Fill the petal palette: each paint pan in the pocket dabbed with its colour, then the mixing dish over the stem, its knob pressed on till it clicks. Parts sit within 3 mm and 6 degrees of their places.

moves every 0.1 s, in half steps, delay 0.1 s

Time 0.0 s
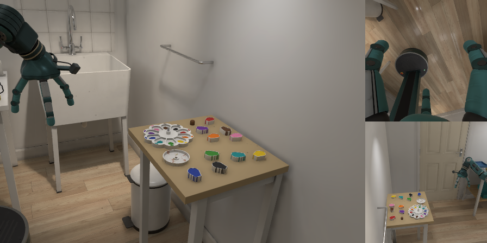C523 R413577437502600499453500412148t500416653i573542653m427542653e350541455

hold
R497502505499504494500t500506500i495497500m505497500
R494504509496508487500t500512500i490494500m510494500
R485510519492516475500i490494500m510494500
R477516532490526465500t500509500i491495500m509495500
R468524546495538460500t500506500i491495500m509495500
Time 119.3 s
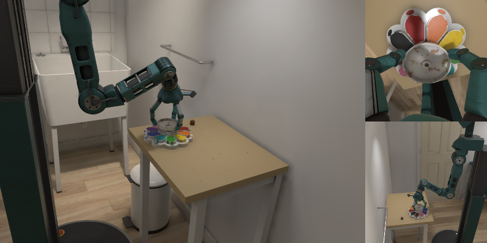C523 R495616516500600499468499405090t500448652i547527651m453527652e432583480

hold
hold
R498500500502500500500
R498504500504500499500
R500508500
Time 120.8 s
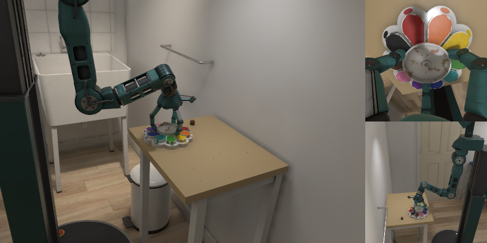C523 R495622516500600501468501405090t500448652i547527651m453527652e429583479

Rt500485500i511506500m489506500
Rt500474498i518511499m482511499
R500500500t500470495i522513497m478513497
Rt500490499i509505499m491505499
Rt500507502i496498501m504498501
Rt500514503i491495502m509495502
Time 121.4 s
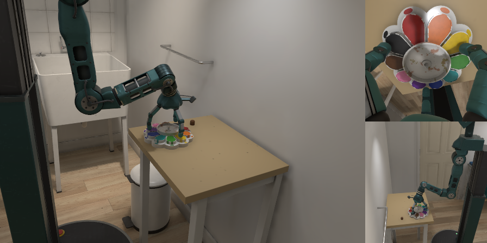C523 R495622516500600501468501405135t500423650i565537650m435537650e429583479

Rt500510502i492495502m508495502
Rt500505501
hold
Rt500501500
hold
hold
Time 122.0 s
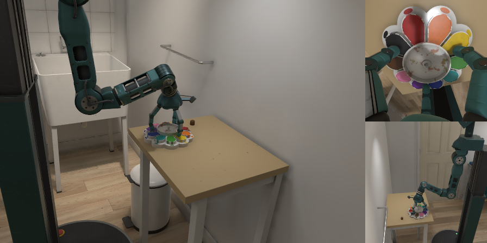C523 R495622516500600501468501405111t500436653i555532652m444532653e429583479

R503488504501500496500i498499500m502499500
R506476509505500491500t500505500i493496500m506496500
R511466518509500482500t500511500i490494500m510494500
R519462529514500475500t500511500i490494500m510494500
R527464540517500471500t500508500i490494500m510494500
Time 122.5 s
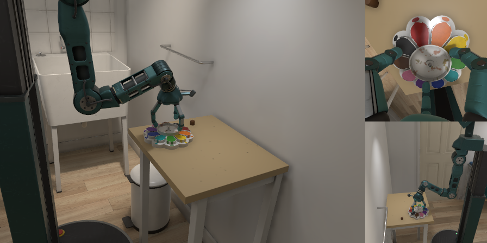C523 R497616519510599506468509406096t500444653i548528652m451528653e428583479

R533472547519500470500t500504500i490494500m510494500
R538484554516500477500t500504500i490494500m510494500
R541494558512500486500t500507500i490494500m511494500
R543498559507500495500t500511500i490494500m511494500
R545500559502500502500t500512500i490494500m510494500
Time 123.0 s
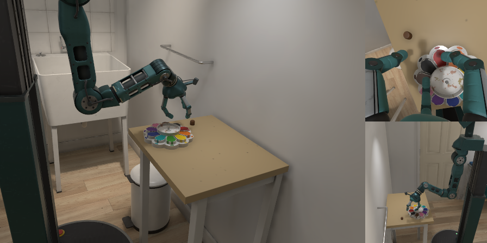C523 R507611533529594519471527408067t500453653i534520653m466520653e428583479

R545506559494500513500t500512500i495497500m505497500
R543512557486498523500t500505500i499499500
R535522549481500528500t500511497i486492495m515491494
R529530537481500528500t500502500i498499500m501499500
R521530527484500523500t500506499i493496498m507496498
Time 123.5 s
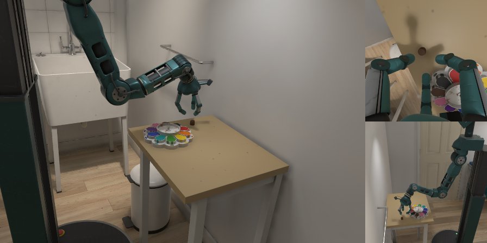C523 R518615547512599508468512406038t500469651i522513651m479512651e448578492

R513526518489500516500t500518494i481489491m518490491
R506524511494500509500t500501500i504502501m496502501
R503522508497500505500t500496502
R503514504
R502508500m493504502
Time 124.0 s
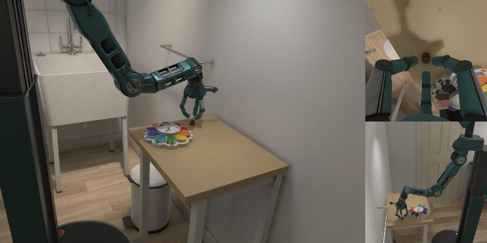C523 R520622551500600500468500405035t500472652i522512651m479512651e459573499

hold
hold
hold
R500512500t500506500i496498500m504497500
R498526502t500512500i491495500m509495500
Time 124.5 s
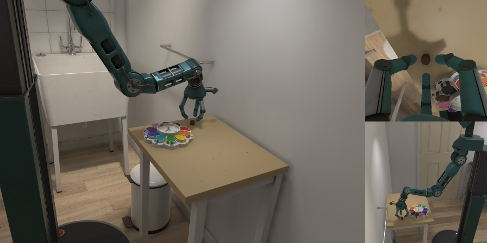C523 R521623551501600500468501405043t500470653i525515652m475515652e459573499

R498530500498500502500t500513500i490494500m510494500
R500526500t500502500i498499500m502499500
Rt500511495i486492493m514492493
R500504500t500503500i498499500m502499500
Rt500507497i492496496m508495496
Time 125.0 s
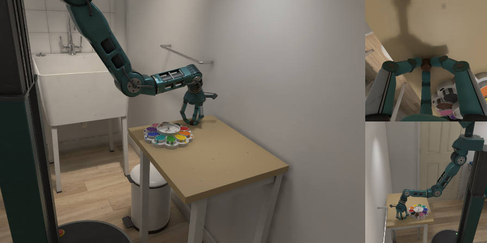C523 R520629551499600500468500405018t500483651i515509651m485509651e459573500

Rt500520489i476486484m524486484
Rt500533476i462478464m538478464
Rt500534474i461477462m540477461
Rt500534474i461477461
Rm539477461
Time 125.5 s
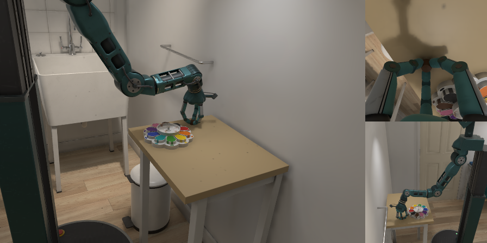C523 R520629551500600500468500405014t500485651i514508650m487508650e459573500

hold
hold
R497474496503500495500
R492444489506500491500
R481424475515500479500
R468420457523500469500
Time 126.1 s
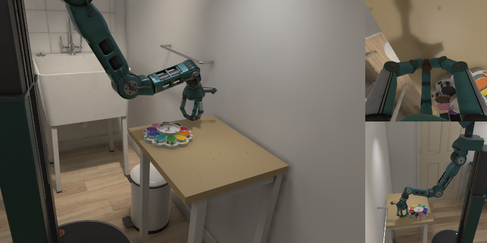C523 R520621550505600503468505405014t500485650i514508650m487508650e457574498

R452436435524500465500
R441460419521500468500
R433482410507500484500
R435500410492500503500
R445518418480500524500
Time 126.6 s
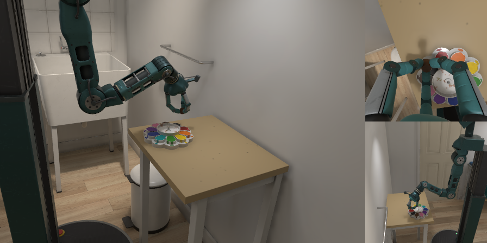C523 R506608531527594518471526408014t500485650i514508650m487508650e431583481

R453530431474500539500
R467532449476500539500
R480530465483500529500
R491520483491500516500
R497510494
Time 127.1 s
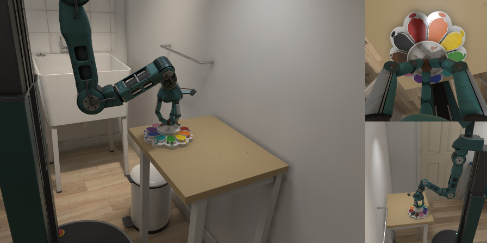C523 R495616516501600501468501405014t500485650i514508650m487508650e430583480

hold
hold
hold
R500502500
R500506500500500498500
R500508500
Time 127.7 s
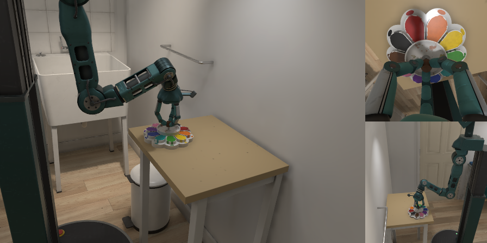C523 R495617516500600500468501405014t500485650i514508650m487508650e431583480

R500510500
R500510500
R500512500
R500510500
hold
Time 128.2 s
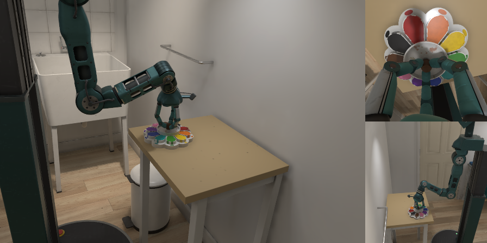C523 R495620516501600500468501405014t500485650i514508650m487508650e430583479

hold
R500500500
hold
R500502500
R500508500
R500512500
R500518500
R500522500
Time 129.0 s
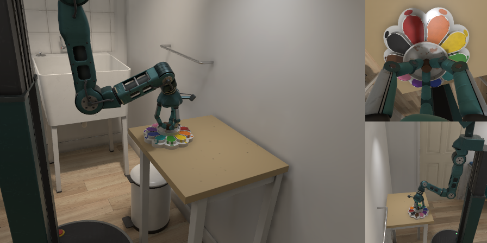C523 R495620516502600501468501405014t500486650i514508650m487508650e429583479

R500524500
R500526500
hold
hold
R500518500
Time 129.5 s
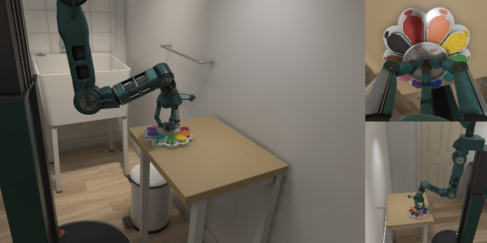C523 R495621516502600501468502405014t500486650i513508649m487508649e429583479

R500510500
R500504500
R500500500
R500496500
R500492500
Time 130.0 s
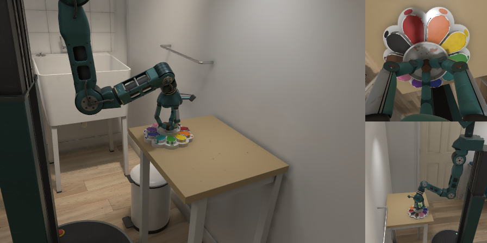C523 R495620516501600500468501405014t500485650i514508649m487508649e429583479

hold
R502492500
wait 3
R500494500t500519489i477487484m523487484
R500496500t500499500i499500500m501500500
R500494500i501500500m499500500
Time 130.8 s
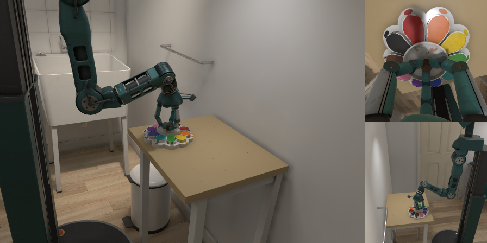C523 R495620516501600500468501405014t500485650i514508650m486508650e429583479

R500492500t500499500
R500486500t500499499i501500499m500500499
R498476500500500500500t500498499i501501499m499500499
R500464500503500495500t500490501i509505501m492505501
R502452500506500491500t500483502i514508502m486508502
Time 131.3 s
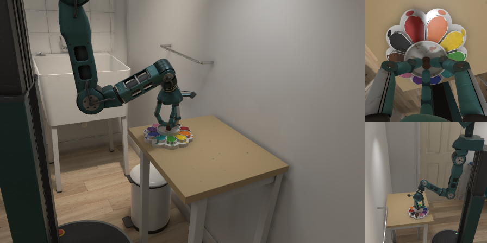C523 R495617516502600501468501405019t500482650i516509650m485509650e430583480

R505432503511500480500t500485502i513508502m486508502
R511418506515500469500t500490501
R516418509515500471500i505503501
R520426511513500479500
R520442511509500484500t500499500
